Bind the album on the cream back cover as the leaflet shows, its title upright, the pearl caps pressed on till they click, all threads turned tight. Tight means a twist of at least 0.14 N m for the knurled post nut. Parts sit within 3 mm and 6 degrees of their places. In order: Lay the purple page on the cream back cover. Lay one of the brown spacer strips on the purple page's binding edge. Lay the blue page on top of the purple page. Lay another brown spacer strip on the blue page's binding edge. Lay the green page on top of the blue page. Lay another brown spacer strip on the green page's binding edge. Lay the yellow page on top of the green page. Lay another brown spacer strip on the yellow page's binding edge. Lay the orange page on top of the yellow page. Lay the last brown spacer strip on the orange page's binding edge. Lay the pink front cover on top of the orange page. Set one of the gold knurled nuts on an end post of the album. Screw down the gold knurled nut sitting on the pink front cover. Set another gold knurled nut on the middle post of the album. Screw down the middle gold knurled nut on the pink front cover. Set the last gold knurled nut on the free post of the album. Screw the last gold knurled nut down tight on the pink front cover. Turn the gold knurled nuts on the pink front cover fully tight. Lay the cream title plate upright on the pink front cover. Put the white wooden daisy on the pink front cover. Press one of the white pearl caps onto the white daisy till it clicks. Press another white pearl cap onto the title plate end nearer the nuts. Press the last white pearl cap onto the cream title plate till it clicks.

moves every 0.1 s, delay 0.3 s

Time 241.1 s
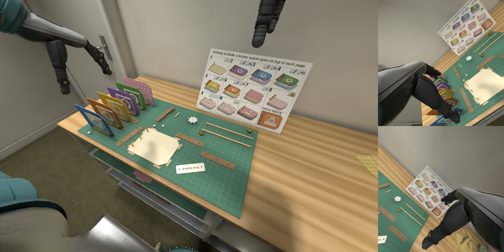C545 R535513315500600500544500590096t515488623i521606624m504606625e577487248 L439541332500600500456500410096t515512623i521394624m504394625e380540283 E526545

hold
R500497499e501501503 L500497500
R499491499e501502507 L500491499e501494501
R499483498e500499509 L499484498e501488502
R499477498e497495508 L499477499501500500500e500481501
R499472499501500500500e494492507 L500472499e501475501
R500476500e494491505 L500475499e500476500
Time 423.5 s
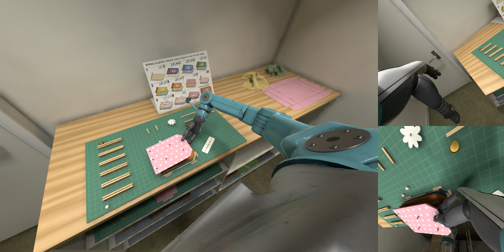C547 R498627343439510421512599503000t516540624i521552626m504553625e571581325 L376541226500600500560500420096t515512623i521394624m504394625e391542153 E463547

hold
hold
hold
hold
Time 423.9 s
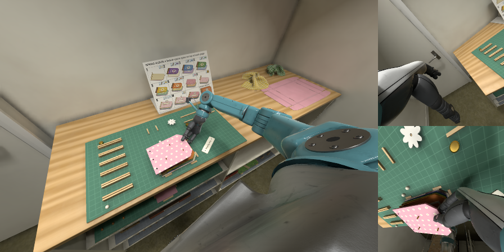C547 R498627343439510421512599503000t516540624i521552626m504553625e571581325 L376541226500600500560500420096t515512623i521394624m504394625e391542153 E463547

R500503501500499501500
R500505501501499501500
R500507501
R500508500
R500509500503500498500
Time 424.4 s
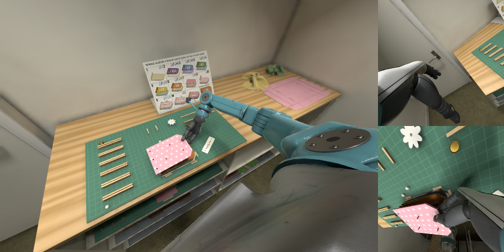C547 R498627343439510421512599503000t516540624i521552626m504553625e571581325 L376541226500600500560500420096t515512623i521394624m504394625e391542153 E463547

R499509499506500495500
R500508499509500493500
R500506499511499491500
R500504500511499491500t506536481
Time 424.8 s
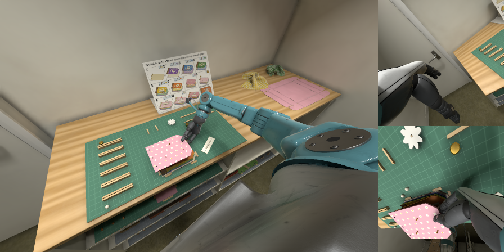C547 R498628343440512421512599506000t516539624i521551625m504551625e571582326 L376541226500600500560500420096t515512623i521394624m504394625e391542154 E463547

R500503500510499492500
R501504501506500495500
R501504501
hold
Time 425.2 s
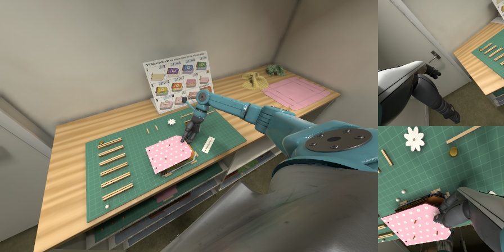C547 R498629343443530424523595520000t515539624i521551625m504552625e574579326 L376542226500600500560500420096t515512623i521394624m504394625e391542154 E463547

hold
R502501501495500503500t507535481
R502498501490500507500
R502496501488501510500
R502494501488501510500t507534482
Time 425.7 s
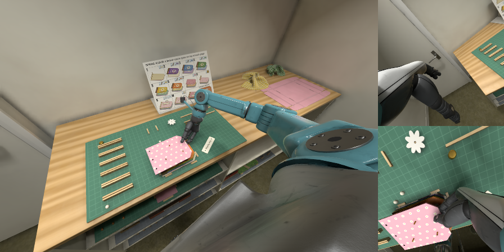C547 R498629343444536425527593525000t515539624i521551626m504553625e574578327 L376541226500600500560500420096t515512623i521394624m504394625e391542154 E463547

R506493503490501508500
R510493506494500505500
R513494507497500502500
R513495507
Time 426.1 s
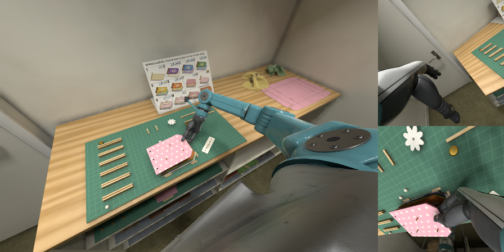C547 R498627343440517422516598509000t516540624i521552626m504553625e573580325 L376541226500600500560500420096t515512623i521394624m504394625e391542153 E463547

R508497504
hold
hold
hold
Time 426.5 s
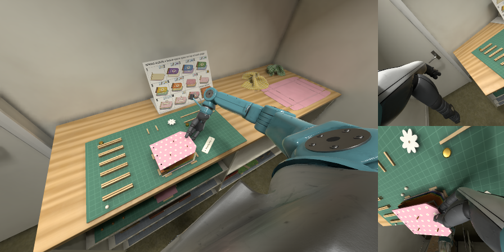C547 R503624346439510421511599503000t516540624i521552626m504553625e574580326 L376541226500600500560500420096t515512623i521394624m504394625e391542153 E463547

hold
R495503497501500500500
R489505494502500499500
R486506493502500499500
R488505493502501499500
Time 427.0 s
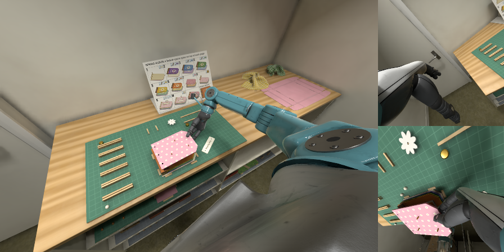C547 R504624346439510421511599504000t516540624i521552626m504553625e574579326 L376541226500600500560500420096t515512623i521394624m504394625e391542153 E463547

R493503496
hold
R499500500
hold
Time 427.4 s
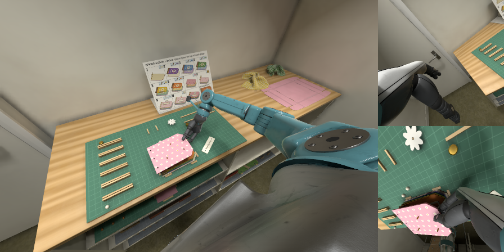C547 R499626343439513422513599507000t516540624i521552626m504553625e573581325 L376541226500600500560500420096t515512623i521394624m504394625e391542153 E463547

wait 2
R500502500500500501500
R500505500
R500506500
R500507500501500500500
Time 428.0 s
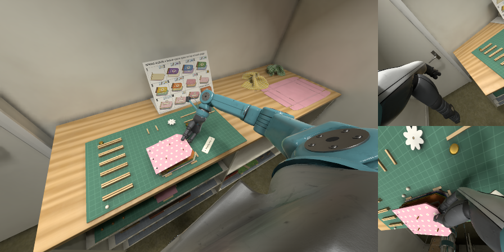C547 R498626343439513422513599507000t516540624i521552626m504553625e573581325 L376541226500600500560500420096t515512623i521394624m504394625e391542153 E463547

R500508499502499498500
R500509499505499496500
R500507499508500493500
R501505499511500490500
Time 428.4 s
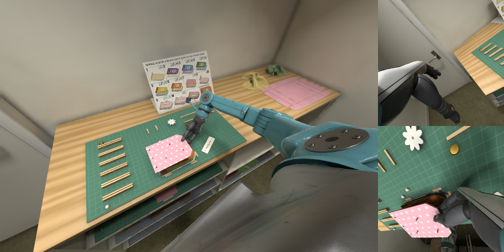C547 R498628343439514422512599508000t516539624i521551626m504552625e572582325 L376541226500600500560500420096t515512623i521394624m504394625e391542154 E463547

R500504499512499490500
R500503500511499491500t506535482
R501503500506500494500
hold
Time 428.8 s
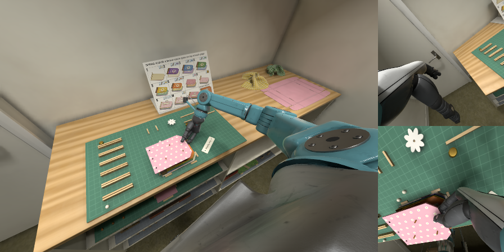C547 R498629343442530424522595521000t516539624i521551626m504552625e574580326 L376542226500600500560500420096t515512623i521394624m504394625e391542154 E463547

hold
hold
hold
hold
hold
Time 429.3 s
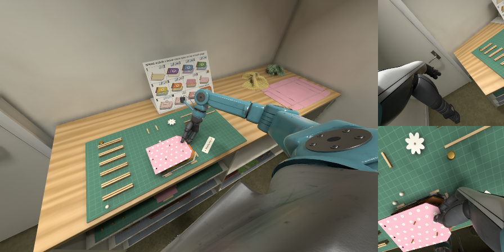C547 R498629343444539427528592528000t515539624i521552626m504553625e575578326 L376541226500600500560500420096t515512623i521394624m504394625e391542154 E463547

hold
hold
hold
hold
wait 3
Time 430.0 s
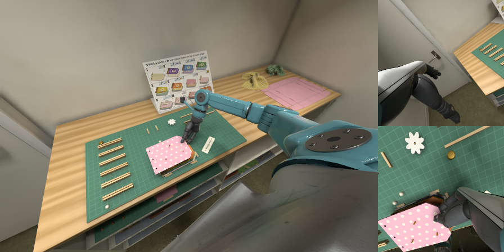C547 R498629343444539427528592528000t515540624i521552626m504553625e575578326 L376541226500600500560500420096t515512623i521394624m504394625e391542153 E463547

hold
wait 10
R501499501496500503500
R501497501491500507500e499500500
R501495501488500510500
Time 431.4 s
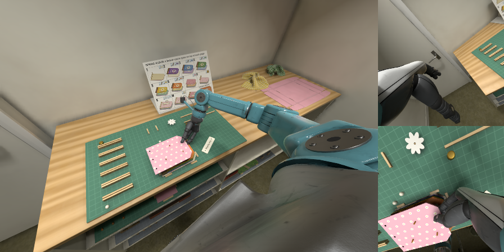C547 R498629343444539427528592528000t515540624i521552626m504553625e575578326 L376541226500600500560500420096t515512623i521394624m504394625e391542154 E463547

R502493501488501510500
R506493503491501507500
R510494505494500504500
R513494507497500502500
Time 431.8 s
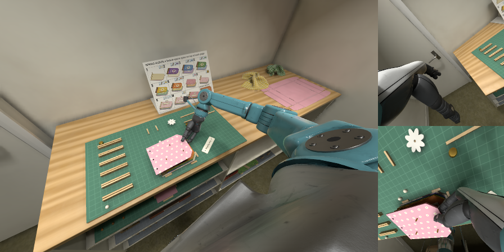C547 R498628343441525423520597517000t515540624i521552626m504554625e575579326 L376541226500600500560500420096t515512623i521394624m504394625e391542153 E463547

R513495507
R509497504
R503499502
hold
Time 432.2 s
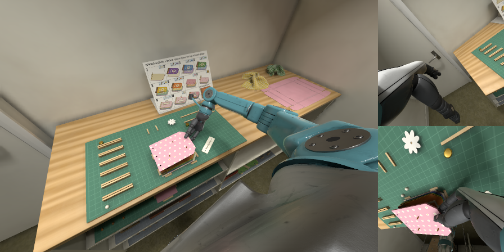C547 R502624345439513422512599507000t515540624i521552626m504553625e575579326 L376541226500600500560500420096t515512623i521394624m504394625e391542153 E463547

hold
hold
R494503497
R488505494499500500500
R486506492498500499500
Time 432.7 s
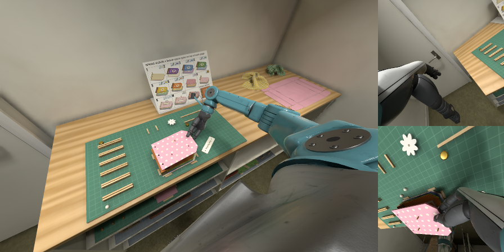C547 R504624346439513422513599507000t515540624i521552626m504553625e576578326 L376541226500600500560500420096t515512623i521394624m504394625e391542153 E463547

R488506493
R493504496
hold
R500500500
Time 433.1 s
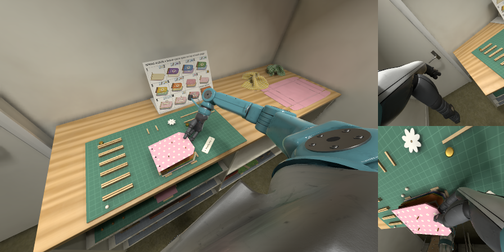C547 R500625344439513422513599506000t515540624i521552626m504553625e573580326 L376541226500600500560500420096t515512623i521394624m504394625e391542153 E463547

hold
hold
R500502500
R500503500
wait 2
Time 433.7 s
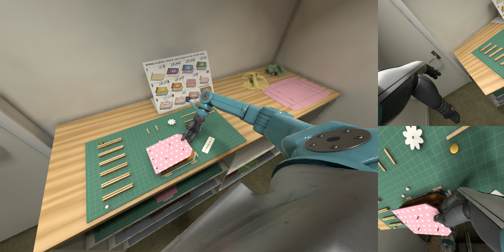C547 R498626343439513422514599506000t515540624i521552626m504553625e572581326 L376541226500600500560500420096t515512623i521394624m504394625e391542153 E463547

hold
hold
hold
hold
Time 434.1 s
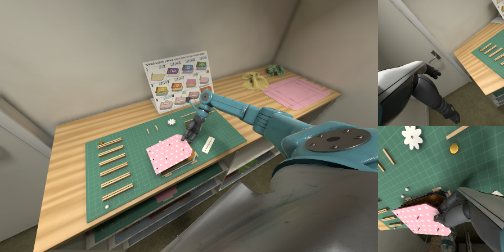C547 R498627343439513422514599506000t515540624i521552626m504553625e572581325 L376541226500600500560500420096t515512623i521394624m504394625e391542153 E463547

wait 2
R500503499
R500506499
R500508500501500499500
R500510500502500497500
R500508499507499493500t507535482
R500505499511499490500
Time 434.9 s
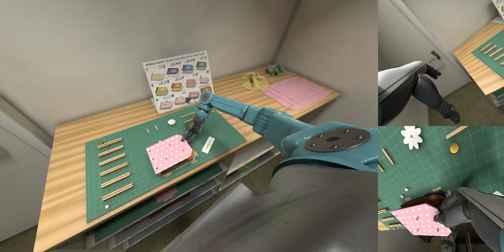C547 R498628343439513422513599506000t515540624i521552626m504553625e572581325 L376541226500600500560500420096t515512623i521394624m504394625e391542153 E463547

R499503499513499489500
R499502499512499490500
R500503500508499494500t506535482
hold
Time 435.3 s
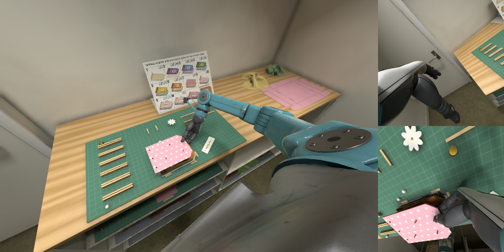C547 R498629343442526423522596516000t515539624i521551625m504552625e573580326 L376542226500600500560500420096t515512623i521394624m504394625e391542154 E463547

hold
hold
hold
hold
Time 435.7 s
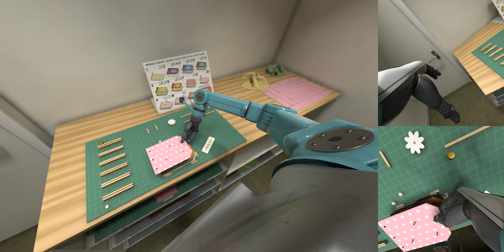C547 R498629343445539426530592527000t515539624i521552626m504553625e574578327 L376541226500600500560500420096t515512623i521394624m504394625e391542154 E463547

hold
hold
hold
hold
hold
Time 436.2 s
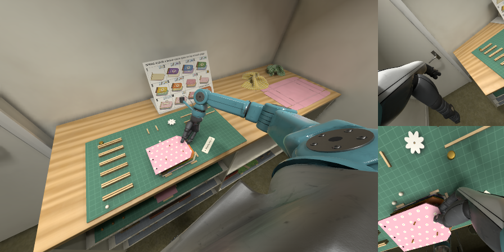C547 R498629343445539426529592527000t515539624i521552626m504553625e574578327 L376541226500600500560500420096t515512623i521394624m504394625e391542154 E463547

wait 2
R501500500495501503500
R502497500490501507500
R501495500488501510500
R501494501488501510500
R506493503491501507500t507534482
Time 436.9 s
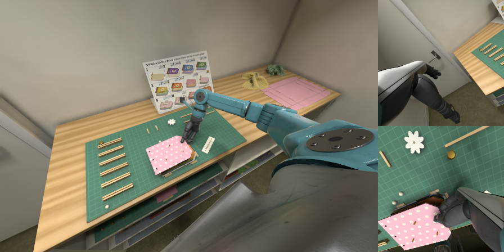C547 R498629343444536425528593524000t515540624i521552626m504554625e574578327 L376541226500600500560500420096t515512623i521394624m504394625e391542154 E463547

R511493506494500505500
R513494508
R513495507
R508497504
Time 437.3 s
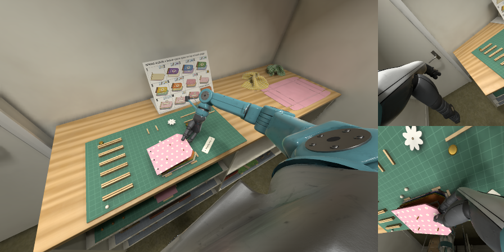C547 R499626343440516422516598508000t515540624i521552626m504553625e573580326 L376541226500600500560500420096t515512623i521394624m504394625e391542153 E463547

hold
R500500500
hold
hold
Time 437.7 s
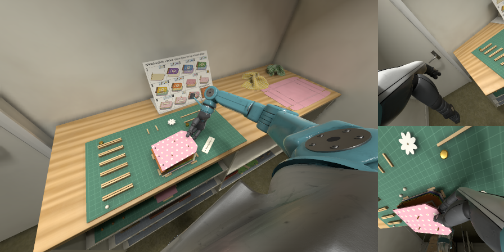C547 R504624346439513422514599506000t516540624i521552626m504553625e575579326 L376541226500600500560500420096t515512623i521394624m504394625e391542153 E463547

R494503497499501500500
R489506494498501501500
R486507492497501501500
R488506493
R492504496499500501500
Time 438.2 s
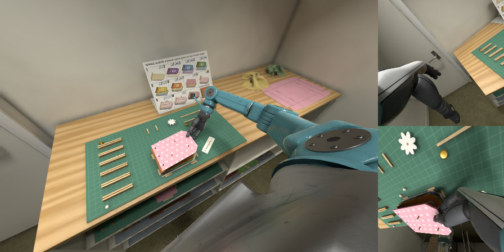C547 R503624346439513422514599505000t516540624i521552626m504553625e574579326 L376541226500600500560500420096t515512623i521394624m504394625e391542153 E463547

hold
hold
hold
hold
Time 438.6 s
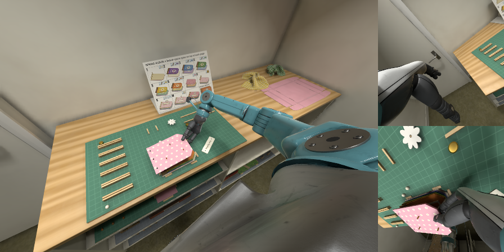C547 R498626343438510422513599502000t516540624i521552626m504553625e572581325 L376541226500600500560500420096t515512623i521394624m504394625e391542153 E463547

R500502500
R501505500
R500507500
R500507500
R500508500502500498500
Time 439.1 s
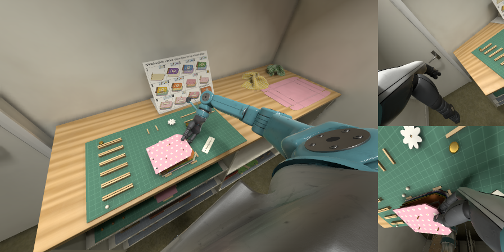C547 R498627343438509422512599502000t516540624i521552626m504553625e571581325 L376541226500600500560500420096t515512623i521394624m504394625e391542153 E463547

R500509500505499496500
R500507499508499493500
R500505499511499490500
R499503499512499490500t506535482e507490503
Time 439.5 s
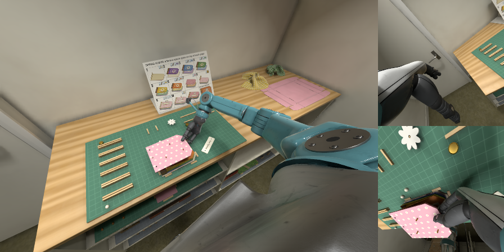C547 R498628344439512422513599505000t516539624i521551625m504552625e571582325 L376541226500600500560500420096t515512623i521394624m504394625e391542154 E463547

R500503500511499491500
R501503500
R501503500502500498500
hold
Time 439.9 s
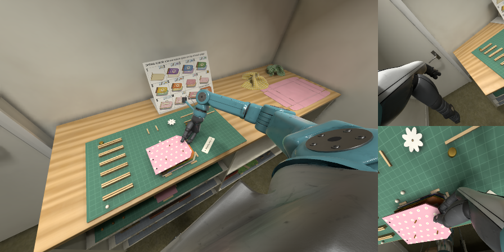C547 R498629343443532424526594520000t515539624i521551625m504553625e573579326 L375542226500600500560500420096t515512623i521394624m504394625e391543154 E463547

hold
hold
hold
hold
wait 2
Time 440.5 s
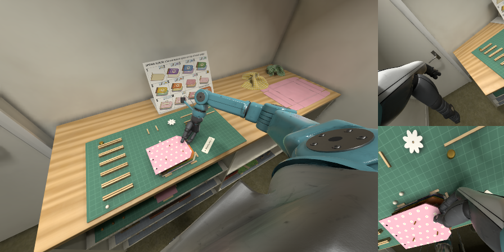C547 R498630343444536426528593523000t515539624i521551625m504553625e574578327 L375542226500600500560500420096t515512623i521394624m504394625e391543154 E463547

hold
hold
hold
R501499501499500501500
R502495501496499504500
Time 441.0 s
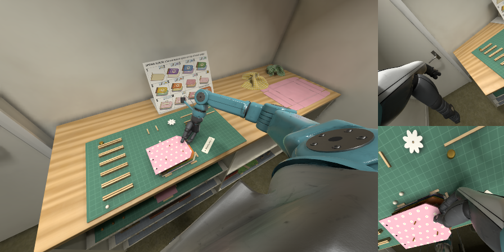C547 R498630343444536425528593523000t515539624i521551625m504553625e574578327 L375542226500600500560500420096t515512623i521394624m504394625e391543154 E463547

R503494501493499508500
R503495501490500510500
R504496502489500511500
R505496504490500511500
R509497505494500508500
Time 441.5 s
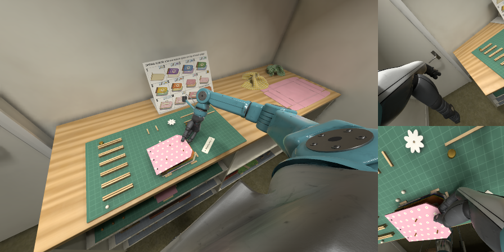C547 R498628343442528423522596518000t515540624i521552626m504553625e574578326 L375542226500600500560500420096t515512623i521394624m504394625e391543154 E463547

R511498506497500504500
R508500504
hold
R500500500
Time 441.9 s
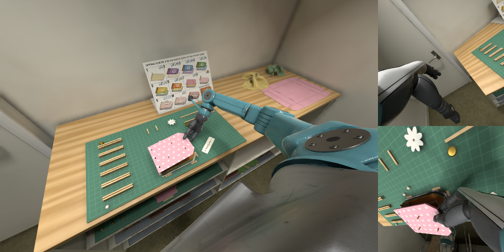C547 R501625344439509421508600505000t516539624i521552626m504553624e573580325 L375542226500600500560500420096t515512623i521394624m504394625e391543154 E463547

hold
hold
R509496504
R517492509
R524491513
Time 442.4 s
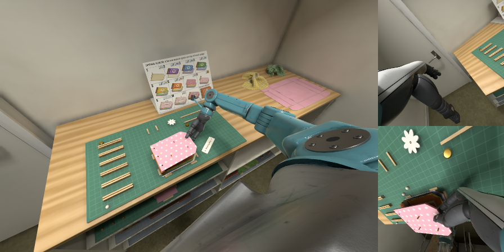C547 R503625346439507421507600504000t516539624i521552626m504553624e573580326 L375542226500600500560500420096t515512623i521394624m504394625e391543154 E463547

R526493514
R528496515
R528498515
R528498515
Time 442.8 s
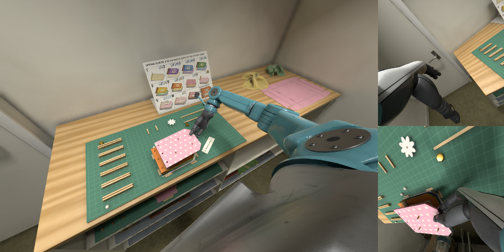C547 R509623349439508421507600504000t516539624i521552626m504553624e576578326 L375542226500600500560500420096t515512623i521394624m504394625e391543154 E463547

R528498515
R528498515
R527498515
R525498514
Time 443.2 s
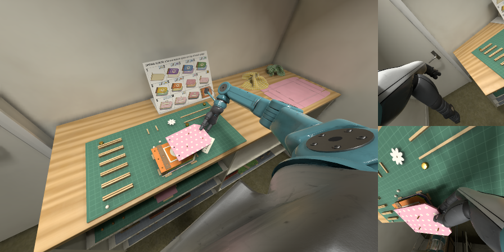C547 R521621355439507421507600504000t516539624i521552626m504553624e577575327 L375542226500600500560500420096t515512623i521394624m504394625e391543154 E463547

R521499511
R512499506
hold
hold
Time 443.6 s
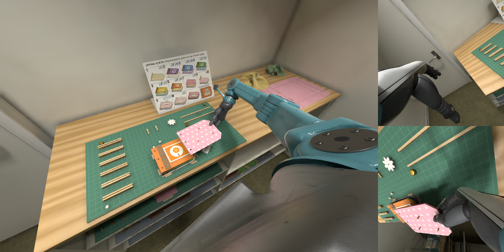C547 R533621362439507421507600504000t516539624i521552626m504553624e573572330 L375542226500600500560500420096t515512623i521394624m504394625e391543154 E463547

R500500500
hold
hold
hold
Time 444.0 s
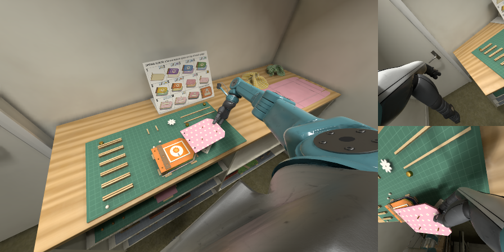C547 R536620363439508421507600504000t516539624i521552626m504553624e570570332 L375542226500600500560500420096t515512623i521394624m504394625e391543154 E463547

R500499500 L500501500
Re509503499 L500504501e499505501
Re514507499 L500509501e498510503
Re515510498 L500512501e497515504
R500498500e515511499 L499515500e497519505
Re515513499 L499518500e496523506
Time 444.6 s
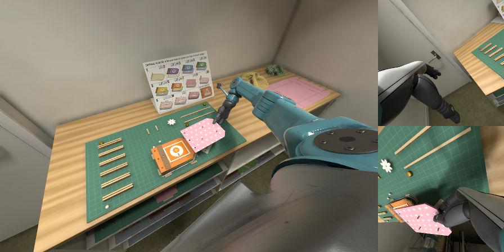C547 R536619363439508421507600504000t516539624i521552626m504553624e572570332 L376542226500600500560500420096t515512623i521394624m504394625e391543154 E463547

Re515514500 L500520500e496525507
Re513513500 L500519500e496524507
Re511512501 L500519500e496523506
R500500500e509511501 L500517499e496521506
